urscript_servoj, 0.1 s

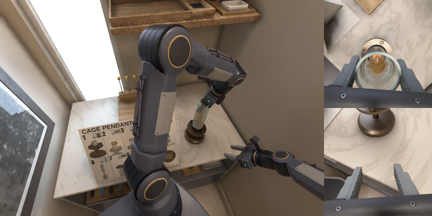R joints 1 69 25 89 3 26 -90, 471 121 838, -8 70 -71, 99 12 0, 50. L joints -2 24 -6 97 -37 68 -57, 447 327 1000, -9 27 -96, 95 30 -1, 59. Torso joints 531. Base. Head 54 50. Camera 19 63 1541, 38 52 -77, 81 -59 0
servoj([0.0182, 1.1991, 0.4449, 1.5456, 0.0543, 0.4493, -1.5653]) # right
rq_move(139) # right
servoj([-0.0386, 0.4228, -0.0964, 1.6945, -0.6463, 1.1855, -1.0000]) # left
rq_move(117) # left
set_torso([0.531])
set_base([0.000, 0.000, 0.0000])
set_head([0.9401, 0.8721])

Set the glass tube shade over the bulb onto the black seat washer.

servoj([-0.0356, 0.4268, -0.0975, 1.6982, -0.6477, 1.1774, -0.9983]) # left
rq_move(124) # left
set_base([0.000, 0.000, -0.0003])
set_head([0.9373, 0.8719])
